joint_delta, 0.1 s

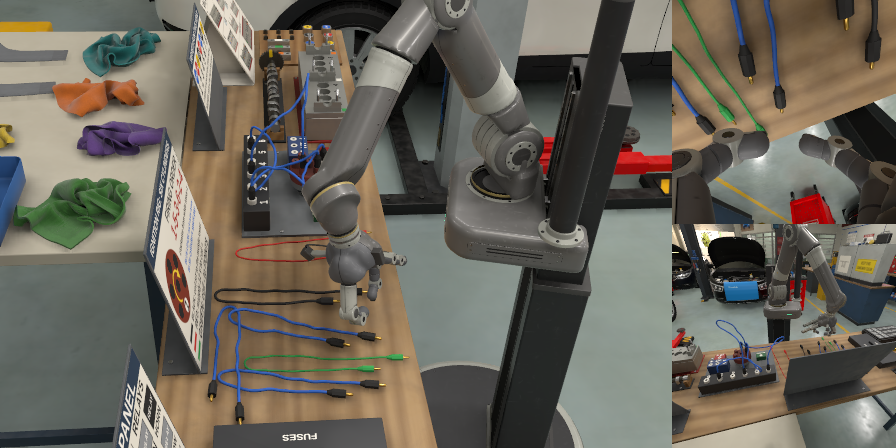R joints -26 26 23 120 -15 58 136, 296 313 89, -29 -6 -96, -21 -97 12, 28, tips 0 -26 158, 30 124 157, 0 25 160, -30 125 157. Torso joints 812. Base. Camera 198 1501 1171, 11 -79 -60, -99 -17 3

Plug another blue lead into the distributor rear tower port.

R501499500503503494500501t500500500i500500500m500500499r500500500 B500500500
